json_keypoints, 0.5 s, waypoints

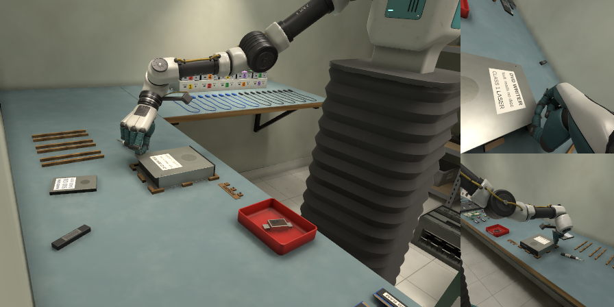R 555 -418 837, 16 6 -98, 80 58 17, 0, tips 19 38 107, 20 53 108, 6 44 68, -9 40 60, -20 38 54. Base. Camera 982 329 1226, -67 -63 -40, -71 69 9
{"arm": {"points": [535.1, -424.4, 955.6, 546.9, -423.5, 835.8, 562.9, -412.0, 839.1], "thumb": [18.6, 38.1, 106.8], "index": [19.6, 53.0, 107.8], "middle": [6.5, 43.5, 68.0], "ring": [-9.5, 39.8, 60.1], "little": [-20.1, 38.4, 54.4]}, "base": [0.0, 0.0, 0.000]}

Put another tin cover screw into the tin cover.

{"arm": {"points": [535.3, -424.9, 956.5, 546.6, -424.4, 836.6, 563.6, -412.1, 840.1], "thumb": [17.4, 35.5, 106.4], "index": [18.6, 58.9, 107.9], "middle": [6.5, 43.5, 72.0], "ring": [-9.5, 40.8, 64.1], "little": [-20.1, 38.4, 56.4]}, "base": [0.0, -0.2, 0.000]}
